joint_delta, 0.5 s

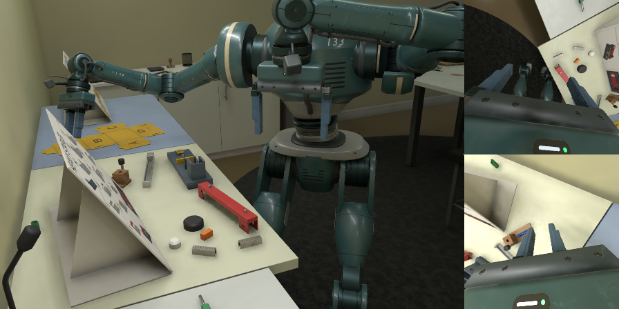R joints -42 54 74 90 -100 93 -20, 248 -666 138, 45 4 -89, -19 -97 -14, 28. L joints 107 16 -87 82 -75 100 -112, 470 27 275, 0 0 -100, 0 -100 0, 110. Torso joints 364. Base. Camera 1197 180 524, -87 -32 -37, -33 94 -4

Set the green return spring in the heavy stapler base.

R599530352415583384358500 B500500500
